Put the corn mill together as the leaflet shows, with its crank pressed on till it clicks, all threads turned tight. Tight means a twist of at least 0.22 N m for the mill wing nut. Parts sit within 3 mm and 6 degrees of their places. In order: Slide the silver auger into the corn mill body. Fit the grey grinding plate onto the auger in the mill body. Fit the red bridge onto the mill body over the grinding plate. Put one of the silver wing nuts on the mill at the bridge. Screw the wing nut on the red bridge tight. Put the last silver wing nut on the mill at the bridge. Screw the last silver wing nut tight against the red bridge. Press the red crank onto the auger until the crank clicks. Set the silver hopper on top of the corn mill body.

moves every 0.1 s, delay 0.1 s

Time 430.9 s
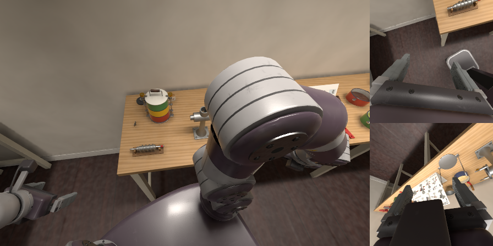C554 R584626306522591534412504546094e518532275 L401634279492590542595520475094e448533231 E473553

hold
R490507510498494502500
R476517525494484506500
R467524534492476508500
R463526537491473508500
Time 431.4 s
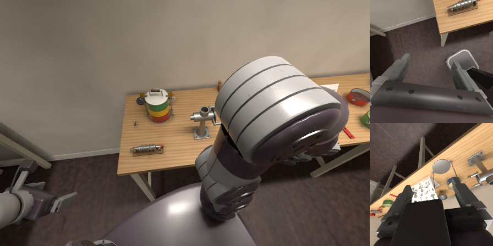C554 R578631313512594532405501533094e521532275 L401634279492590542595520475094e448533231 E473553

R462526535491473506500
R459525531491472504500
R455523527491472503500
R452522523491472502500
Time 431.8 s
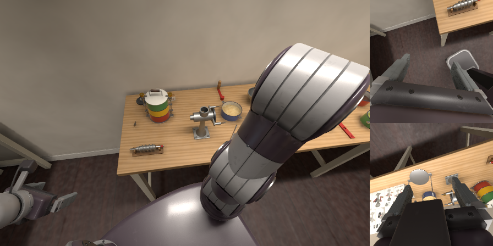C554 R562642327494598518400496493094e533532282 L401634279492590542595520475094e447533231 E473553

R451520517492472501500
R449519514493471499500
R448518511494470498500
R448518510495470498500
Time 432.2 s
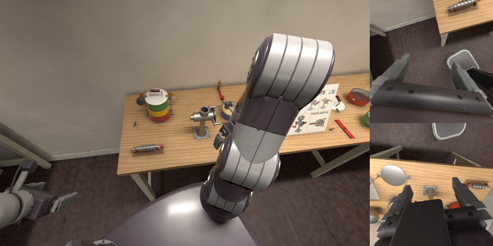C554 R539652335492600500414493449094e533536299 L401634279492590542595520475094e448533231 E473553

R448517509497471497500
R449517509499471497463
R449517510500473497500
R449517511501475497500
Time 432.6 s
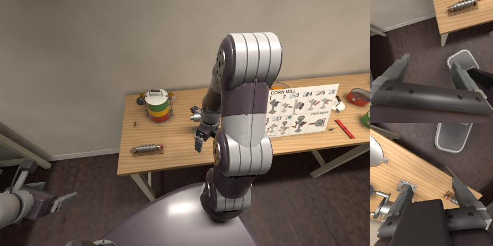C554 R520659339499600495438495422077e525540308 L401634279492590542595520475094e448533231 E473553

R449517512503477498500
R448518512504478498500
R448518512505480499500
R448517512506482500500
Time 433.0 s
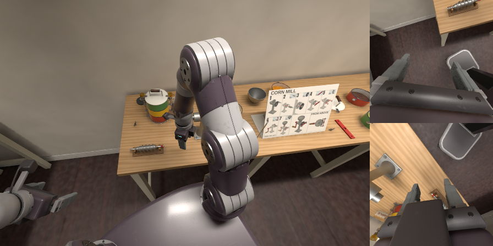C554 R498666344506600499467501406057e510546316 L401634279492590542595520475094e448533231 E473553

R447518512507483501500
R447518512507485502500
R447519511507487503500
R448521510508488503500
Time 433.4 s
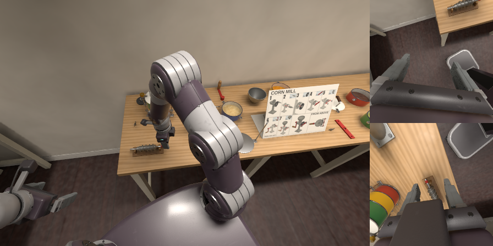C554 R476674350505599509490510401057e495555319 L401634279492590542595520475094e448533231 E473553

R448523507508488503500
R450525504507489504500
R451527502506489504500
R452528501507490505500
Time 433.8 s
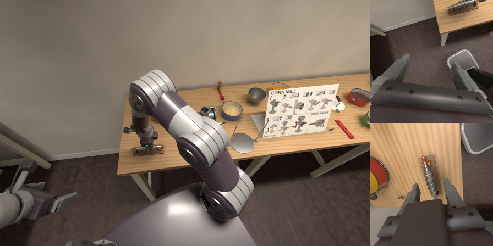C554 R455685353499598520506520402057e481566319 L401634279492590542595520475094e448533231 E473553

R465522500505493504500
R484509499
hold
R501499500
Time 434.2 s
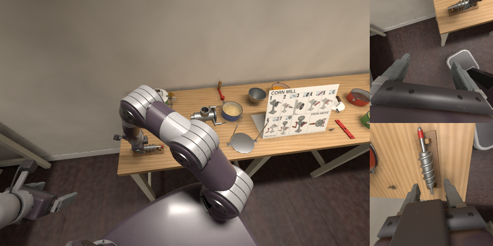C554 R443692353494597524513525404057e474577317 L401634279492590542595520475094e449533231 E473553

hold
R500508505501500501500e502511501 Le500499500
R497522511501502501500e501526505 Le500499500
R497529513e499533507 Le500499500
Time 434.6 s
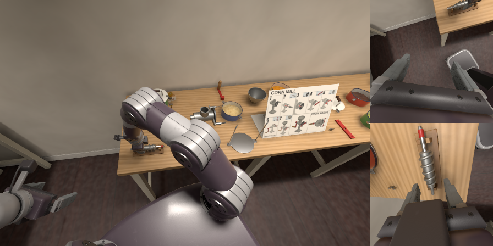C554 R442695355493597525512526404057e473578318 L401634279492590542595520475094e448532231 E473553

R498529511500502501500e498531507
R498525508e499528505 L501499500e501501499
R499521506e501524503 Le498499500
R500516504e500518501
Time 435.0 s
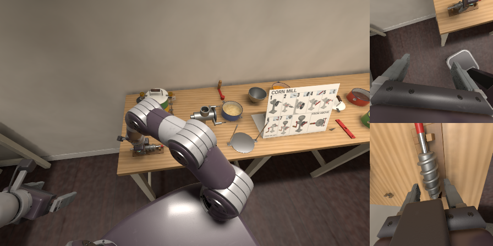C554 R441707360494597525510526404057e473593320 L401633279492590542595520475094e448532230 E473553

R500511503e501514501 Le499499500
R501506501
hold
hold
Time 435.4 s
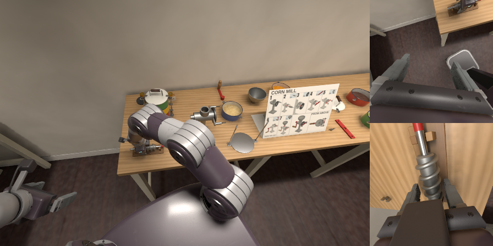C554 R440710361493597525510526404057e473597321 L401633279492590542595520475094e448532231 E473553

hold
R501500500501500500460
R501500500501500500460
R501499500500500500460
hold
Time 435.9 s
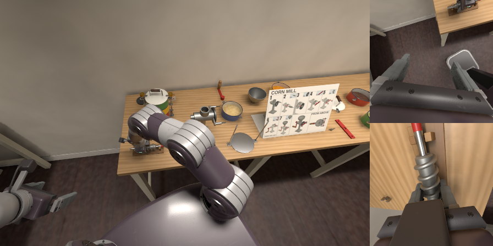C554 R441711361493596526510527404040e473597321 L401633279492590542595520475094e448532231 E473553

hold
R501493499
R501483499
R500472499
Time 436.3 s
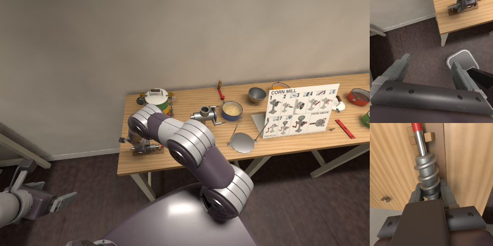C554 R441710360494597525510526404040e474597321 L401633279492590542595520475094e448532231 E473553

R501465498
R501462497
R501462496
R502472497
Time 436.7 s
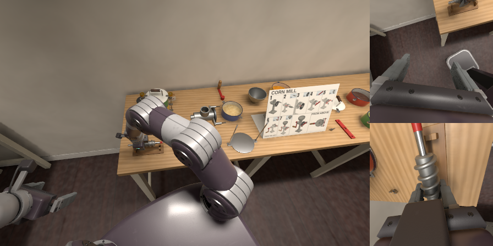C554 R441698360493596526509526404040e476586318 L401633279492590542595520475094e448532231 E473553

R501486499
hold
hold
hold
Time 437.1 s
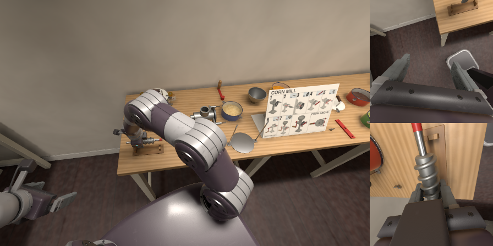C554 R441691359493597525510526404040e477580317 L401633279492590542595520475094e448532231 E473553

hold
R502497498
R503496498
hold
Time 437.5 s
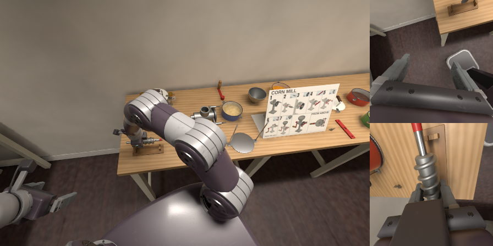C554 R441691359493596525510526404040e477580317 L401633279492590542595520475094e448532231 E473553

hold
hold
R513488504501487495500
R525478509501475491500
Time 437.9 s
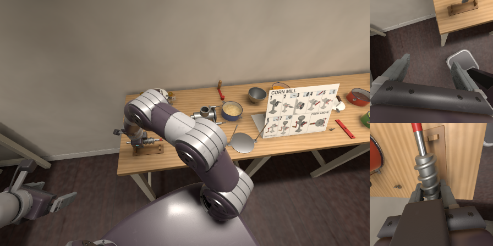C554 R442690359494597525512526404040e477580317 L401633279492590542595520475094e448532231 E473553

R531473512501470490500
R533473512500469489500
R533474513500469489500
R532475513500470490500
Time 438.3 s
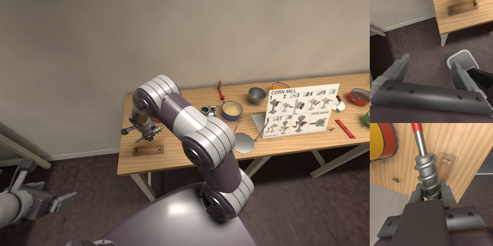C554 R454680364497597524556522420040e484570319 L401633279492590542595520475094e448532231 E473553

R533475514500469490500
R535476514500469490500
R537477514500469490500
R537478515500469491500
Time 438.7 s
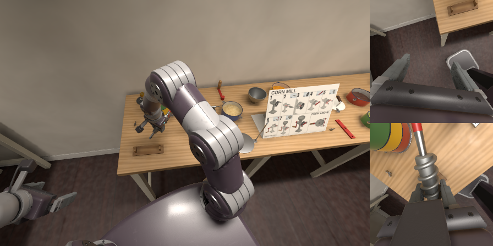C554 R469671370500597523588511453040e493562321 L401633279492590542595520475094e448532231 E473553

R537479516499469491500
R538480516499469491500
R538481516500469492500
R539481516500469492500
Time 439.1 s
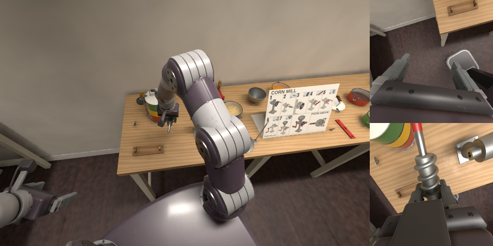C554 R484663377502598521600499498040e502556323 L401633279492590542595520475094e448532230 E473553

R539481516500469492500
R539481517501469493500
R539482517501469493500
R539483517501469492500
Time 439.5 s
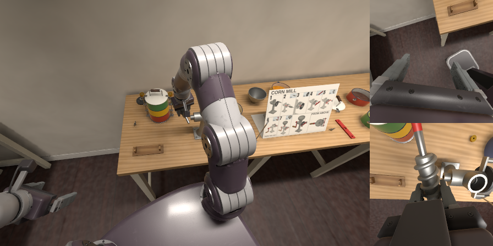C554 R503655385502598522587488548040e514551324 L401633279492590542595520475094e448532230 E473553

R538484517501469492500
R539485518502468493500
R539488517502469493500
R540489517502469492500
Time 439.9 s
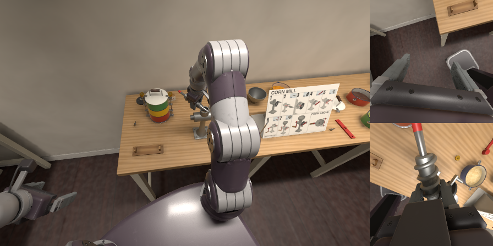C554 R517651391502597523559481578040e521551325 L401633279492590542595520475094e448532230 E473553

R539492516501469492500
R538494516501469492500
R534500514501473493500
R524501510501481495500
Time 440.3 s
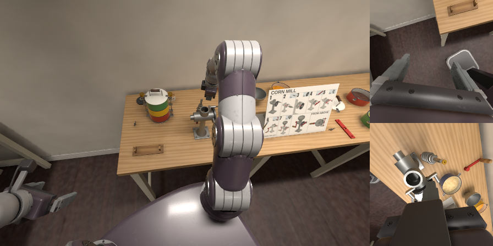C554 R534648399502597525516475596000e529552328 L401633279492590542595520475094e447532231 E473553

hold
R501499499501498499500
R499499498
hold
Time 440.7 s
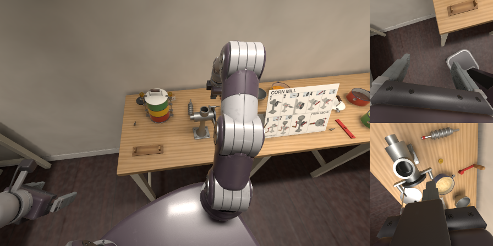C554 R538649401501597526504474597000e532553329 L401633279492590542595520475094e447532230 E473553

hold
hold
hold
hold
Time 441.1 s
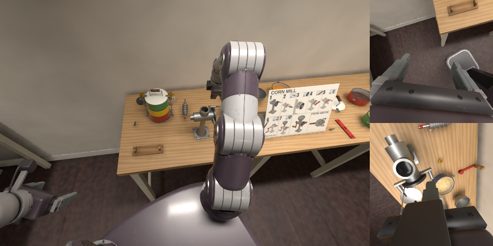C554 R538649401502597526504474596000e532553329 L401633279492590542595520475094e447532231 E473553

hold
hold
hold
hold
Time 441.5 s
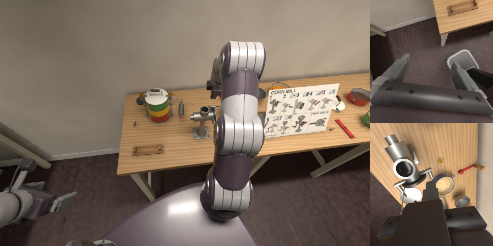C554 R538649401502597526504474596000e532553329 L401633279492590542595520475094e447532231 E473553

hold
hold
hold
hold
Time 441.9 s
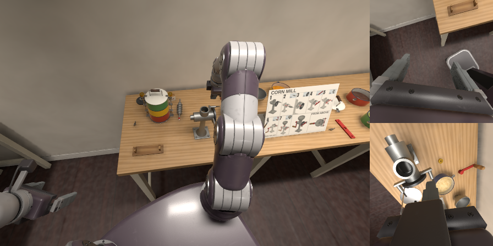C554 R538649401502597526504474596000e532553329 L401633279492590542595520475094e447532231 E473553

hold
R485500491497487498500
R471501483495474496500
R464501479494469495500
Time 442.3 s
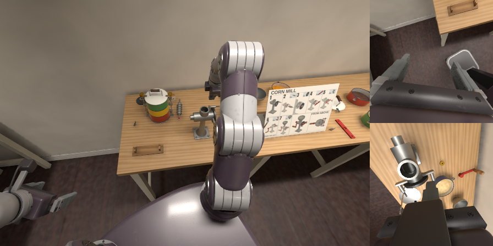C554 R534649399500597523491477597000e530553329 L401633279492590542595520475094e447532231 E473553

R464501478494468495500
R465501480494468496500
R466502480494468496540
R467502480495469497540
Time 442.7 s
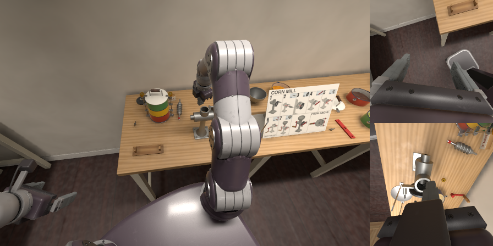C554 R519650391499599515447487584000e524552327 L401633279492590542595520475094e448532231 E473553

R467501480495468498540
R467501481495468498517
R467501481496468498500
R467501481496468498500
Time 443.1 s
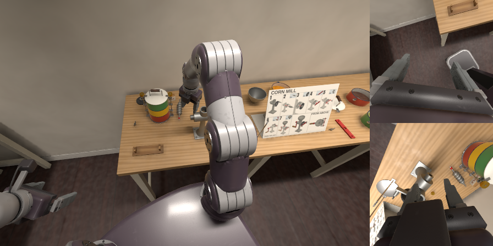C554 R503651382499600506411496545057e516551325 L401633279492590542595520475094e448532231 E473553

R468501481496469498500
R472501483496473499500
R478501486497478499500
R488500492498487500500
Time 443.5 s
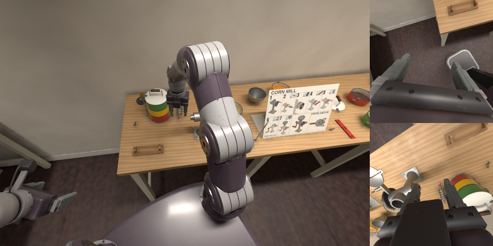C554 R492652376500600501400500510057e511552324 L401633279492590542595520475094e448532231 E473553

hold
hold
hold
B501500500
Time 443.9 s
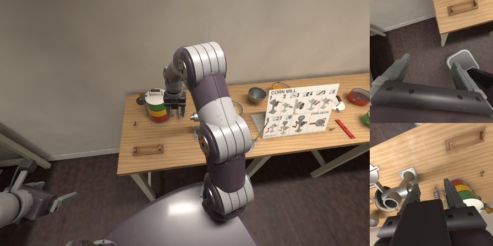C554 R490652375500600499400500502057e509552324 L401633279492590542595520475094e448532231 E473553

B506496500
B516488500
B528480501
B539473501
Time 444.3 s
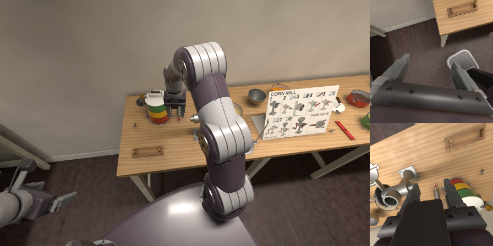C553 R490651376500600500400500503057e509552326 L401633280492590543595520475094e448532232 E473553

B546468501
R500502505500500500500 B550465501
B551465501
B547467501
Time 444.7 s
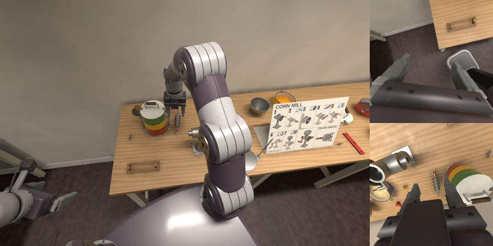C554 R490652374500600500400500503057e509552323 L401633279492590542595520475094e447532229 E473553

B541471501
B533477501
B522485500
B511492500
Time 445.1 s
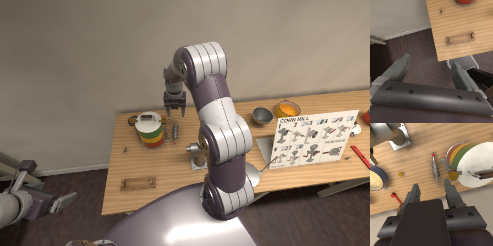C554 R490652374500600500400500503057e509552321 L401633278492590542595520475094e448532228 E473553

hold
hold
hold
hold
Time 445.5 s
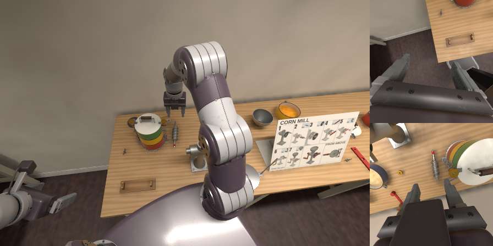C554 R490652375500600500400500503057e509551324 L401633279492590543595520475094e448532231 E473553

hold
hold
hold
hold
